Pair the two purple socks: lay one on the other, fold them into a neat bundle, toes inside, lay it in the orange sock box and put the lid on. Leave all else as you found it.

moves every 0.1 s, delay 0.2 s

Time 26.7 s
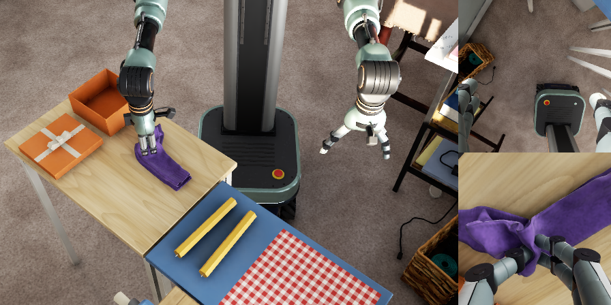C551 R447761461499600494530495405000t500491646i512507646m488507646e454686542 L576737439500600500400500503127t500575645i512426647m488426647e579679518

R517473485487487503500
R517475486488487503500
R516475486487487504500
R516475485487488504500
R516475486487488503500
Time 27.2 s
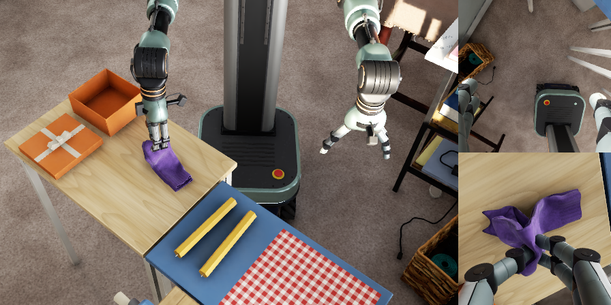C551 R455749453497596474549479415000t500491645i512507647m488507646e461688549 L576737439500600500400500503127t500575645i512426647m488426647e579679518

R516475486488488503500
R514478487489489503500
R511483490491491502500t500525486
R507488494494494501500
R504493497496497501500
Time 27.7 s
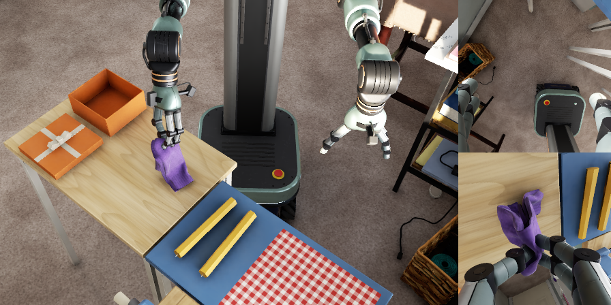C551 R463737445498589454566466433000t500492645i512507647m488508646e467688552 L576737439500600500400500503127t500575645i512426647m488426647e579679518

hold
hold
hold
hold
R496502505
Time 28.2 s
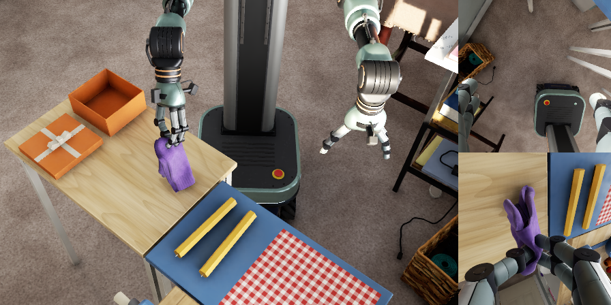C551 R464735443499586449569464438000t500492645i512507647m488508646e468688553 L576737439500600500400500503127t500575645i512426647m488426647e579679518

R492506510
R484512517
R478517523
R475523526
R475526526
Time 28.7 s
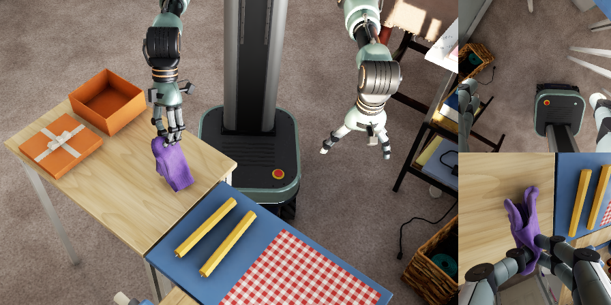C551 R460739448499586450569464438000t500492645i512507647m488508646e462689559 L576737439500600500400500503127t500575645i512426647m488426647e579679518

R477527524501501499500
R480525521501503497500
R484520516503508495500
R488516513506512493500
R490513510507514491500
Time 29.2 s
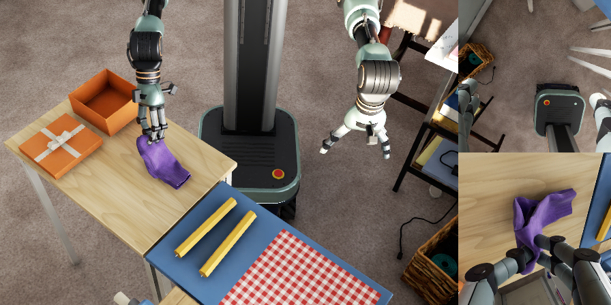C551 R448752460500587451566463435000t500492645i512507647m488508646e450688568 L576737439500600500400500503127t500575645i512426647m488426647e579679518

R490513510507515490500
R490513511507515490500
R490513511506515491500
R491512510506513492500
R492511508506512492500
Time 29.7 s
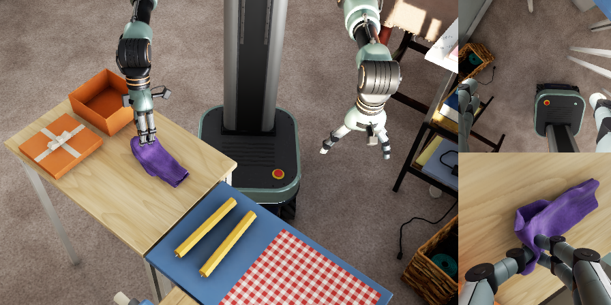C551 R442761466504592462538463415000t500492645i512507647m488508646e444687566 L576737439500600500400500503127t500575645i512426647m488426647e579679518

R494507506504509494500
R496504505502506497500t500524486
Rt500515491i500488493m500489494
R500500502t500499497i500502498m500502498
R500499501500500500500t500487500i500513500m500512500
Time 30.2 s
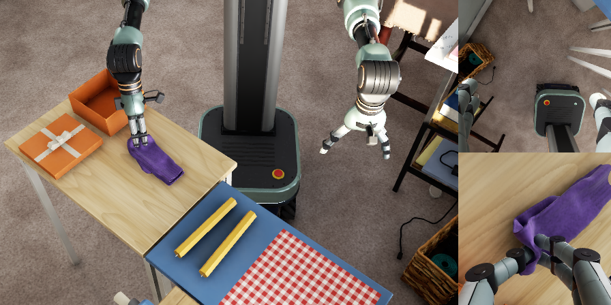C551 R439765469507594467522466409000t500492645i512507647m488508646e442686564 L576737439500600500400500503127t500575645i512426647m488426647e579679518

Rt500485501i500514501m500513501
Rt500485502i500514501m500514502
Rt500494501i500507501m500506501
Rt500499500i500502500m500502500
Ri500499500m500499500
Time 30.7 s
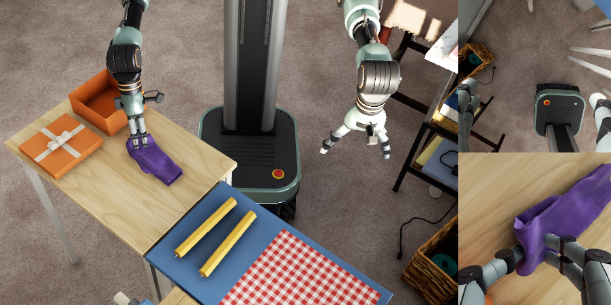C551 R439765469507594467522466409029t500476646i512522647m488522647e441686564 L576737439500600500400500503127t500575645i512426647m488426647e579679518

hold
Rt500501500
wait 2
R500496501502500499500t500492500i500508500m500508500
R499493502504499499500t500490500i500510500m500510500
R497486502508499499500
R497481503511499498500
R499478500513497499500
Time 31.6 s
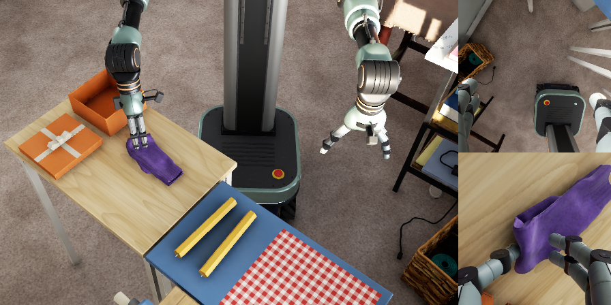C551 R439763470509595471522470407040t500471645i512528647m488528647e440686563 L576737439500600500400500503127t500575645i512426647m488426647e579679518

R502478497513494500500
R506481493509490502500
R510485491505486504500
R513487490504483505500
R514486488503483505500
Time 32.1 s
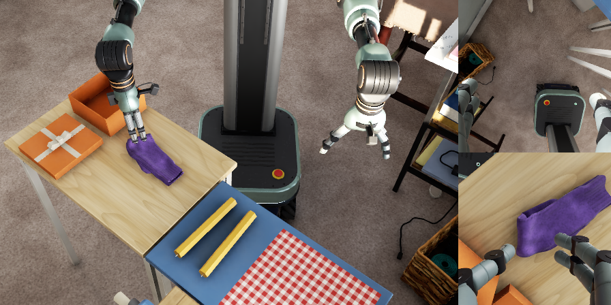C551 R440753468509599491535488407046t500468645i512531647m488531647e441685552 L576737438500600500400500503127t500575645i512426647m488426647e579679518

R514487487503483505500
R513488487503483505500
R513489488503485504500
R511490491502487503500
R508492493501490503500
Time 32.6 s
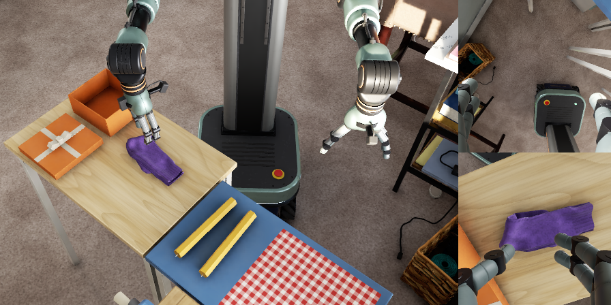C551 R446747462503600498560497420046t500468645i512531647m488531647e450685542 L576737439500600500400500503127t500575645i512426647m488426647e579679518

R505495496501494502500
hold
hold
hold
R500504501
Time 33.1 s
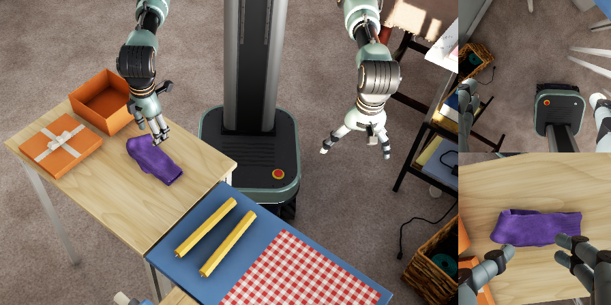C551 R449745459500600501570500428046t500468645i512531647m488531647e454685538 L576737439500600500400500503127t500575645i512426647m488426647e579679518

R500512500500499500500
R500523500
R500531499499498500500
R501533499
R501530500
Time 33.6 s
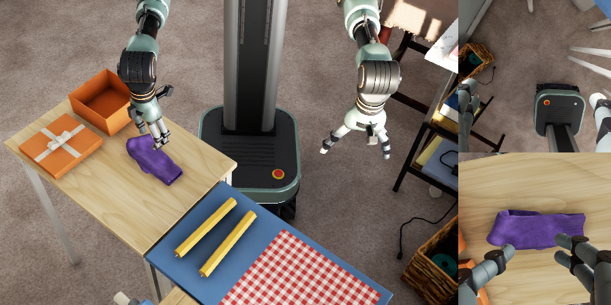C551 R449754458500600501571500429046t500468645i512531647m488531647e454684537 L576737439500600500400500503127t500575645i512426647m488426647e579679518

R500524501
R500521501500499500500
R500516500
R501512501
R501507501
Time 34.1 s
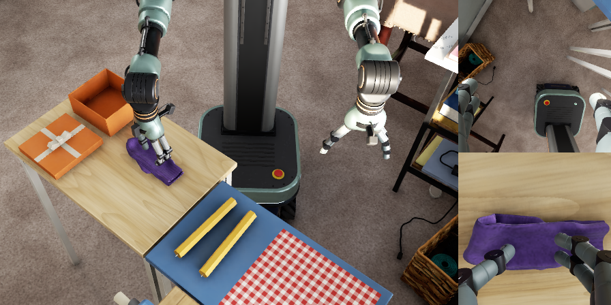C551 R449766458500600501572500430046t500468645i512531647m488531647e455683533 L576737439500600500400500503127t500575645i512426647m488426647e579679518

hold
Rt500505500i500495500m500495500
hold
Ri500495500
Rt500505500i500495500m500496500
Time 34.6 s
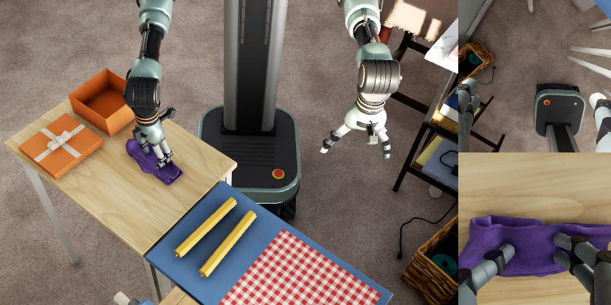C551 R450768458500600500572500430044t500468645i512529647m488529646e455683532 L576737439500600500400500503127t500575645i512426647m488426647e579679518

Ri500495500m500496500
Rt500505500i500495500m500496500
Ri500495500m500496500
Rt500504500i500495500m500496500
Rt500504500i500495500m500496500
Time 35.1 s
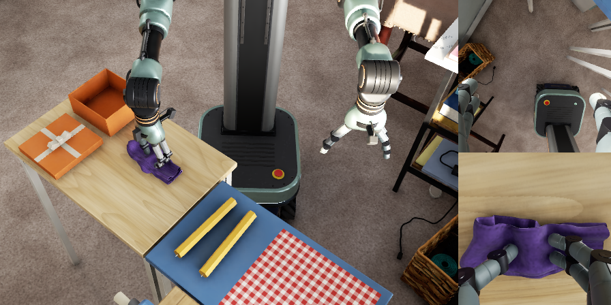C551 R450768457499600500572500430034t500472645i512523647m488524646e455683532 L576737439500600500400500503127t500575645i512426647m488426647e579679518

Rt500504500i500495500m500496501
Rt500504500i500495500
Rt500504500i500495500m500496501
R500504503t500504500i500495500m500495500
Rt500504500i500494500m500495500
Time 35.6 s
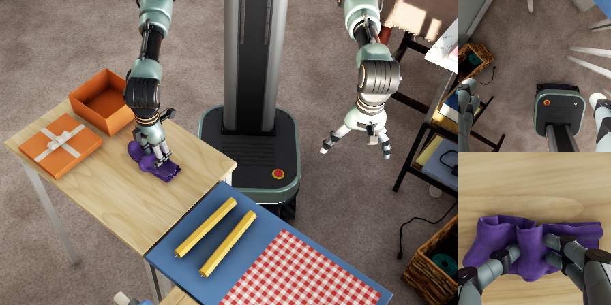C551 R450767457499600500572500430025t500476645i512517647m488519647e455683532 L576737439500600500400500503127t500575645i512426647m488426647e579679518

Rt500499500i500494500m500495500
Ri500494499m500496500
Ri500494499m500496500
Ri500494499m500496500
Rm500496501
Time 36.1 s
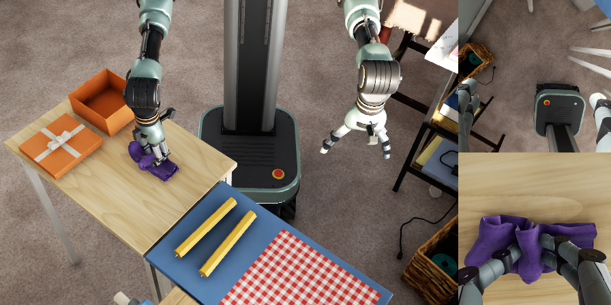C551 R450768457500600500572500430018t500476645i512510647m488512646e455683532 L576737439500600500400500503127t500575645i512426647m488426647e579679518

Rt500499501i500495500m500496501
Ri500495500m500496501
Ri500494500m500495500
Ri500494499m500494499
Ri500494499m500494500
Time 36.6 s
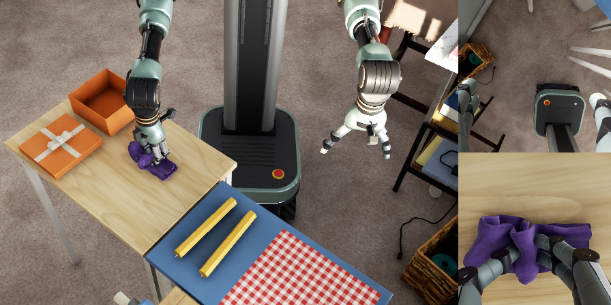C551 R450767457500600500572500430015t500475645i512506647m488508647e455683532 L576737439500600500400500503127t500575645i512426647m488426647e579679518

Rm500495500
Rm500495500
Rt500510497i500491496m500493496
Rt500520493i500484492m500486492
Rt500527489i500479488m500481489
Rm500483491
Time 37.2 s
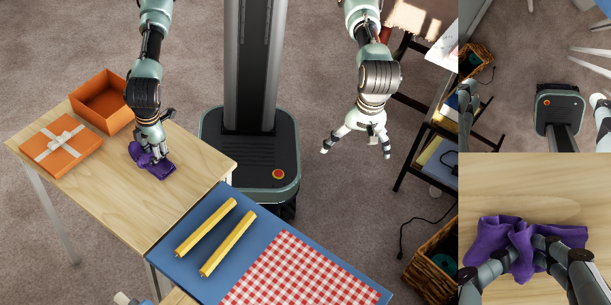C551 R450767457500600500572500430009t500475645i512502647m488502646e455683532 L576737439500600500400500503127t500575645i512426647m488426647e579679518

R500502503
R500501503
R500497503
R500492503m500484491
R502486500498500498500
R505480496495500495500
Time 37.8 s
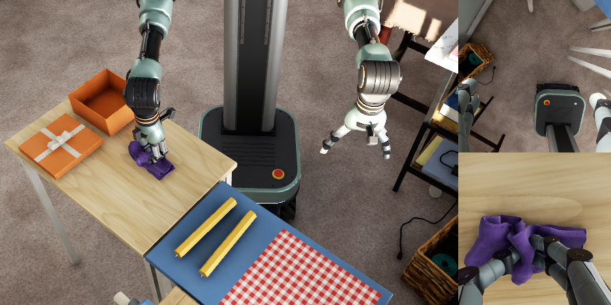C551 R450767458500600501572500430006t500478644i512501646m488501645e455683533 L576737438500600500400500503127t500575645i512426647m488426647e579679518

R510476492492500492500
R513473488490500489500
R514474487489500488500
R514475487489500488500
R511481491491500491500
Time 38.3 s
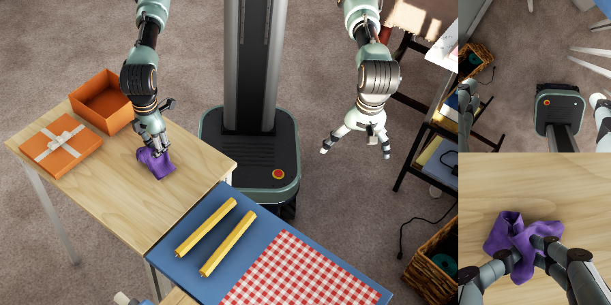C551 R454756453512599488571483431005t500479644i512501646m488501645e452685539 L576737439500600500400500503127t500575645i512426647m488426647e579679518

R507487494494500494500
R505492497496500496500
hold
hold
hold
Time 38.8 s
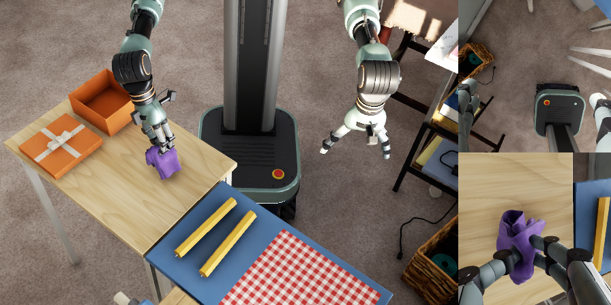C551 R459748449524594476568466435005t500479644i512501646m488501646e450685542 L576737439500600500400500503127t500575645i512426647m488426647e579679518

hold
R496502504498500498500
R492506509497500496500
R485513516494500494500
R480518520492500492500
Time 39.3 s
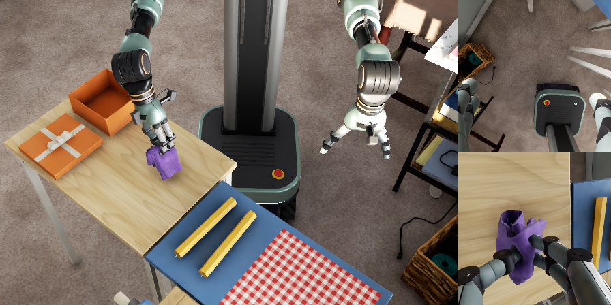C551 R457750450526593475567463435005t500479644i512501647m488501646e448686544 L576737438500600500400500503127t500575645i512426647m488426647e579679518

R477520523493501493500
R478519521496500496500
R480520521498500498500
R481518519
R484515516499500499500
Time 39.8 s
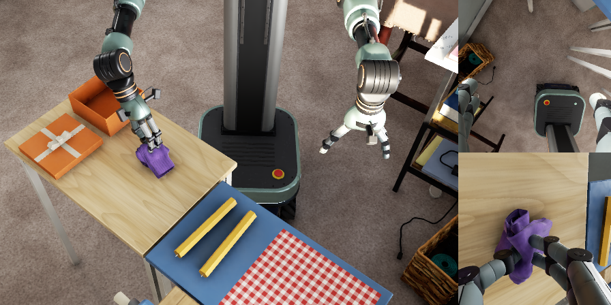C551 R447760460535588466563452439005t500479644i512501647m488501646e437685555 L576737439500600500400500503127t500575645i512426647m488426647e579679518

R489510512i500481489
R495505507t500516494i500490494m500492495
Rt500505499i500509499m500509500
Rt500497501i500517499m500519500
Rt500494501i500520499m500521500
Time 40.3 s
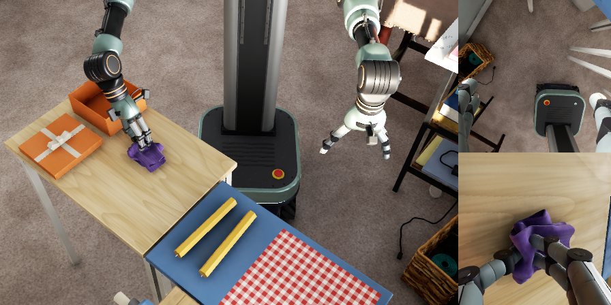C551 R442765465536587465562450439006t500480644i512502647m488503646e434684558 L576737439500600500400500503127t500575645i512426647m488426647e579679518

Rt500493502i500520500m500520500
Ri500512500m500510500
Rt500499501i500504501m500503501
Rm500500501
Rt500506499i500496500m500497500
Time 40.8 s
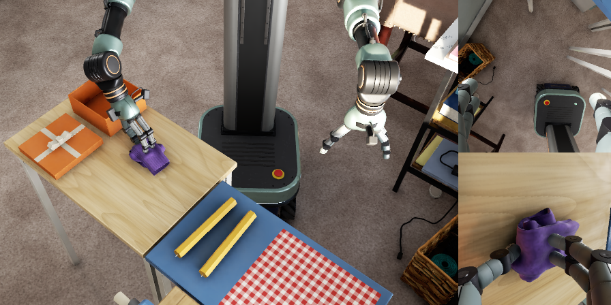C551 R442765465535587466562451439035t500474646i512526646m488526646e434684558 L576737439500600500400500503127t500575645i512426647m488426647e579679518

Rt500510497i500492498m500493498
Rm500493498
Rt500505498i500495499m500495499
Rt500501500i500499500m500499500
Rt500499501i500500501m500500501
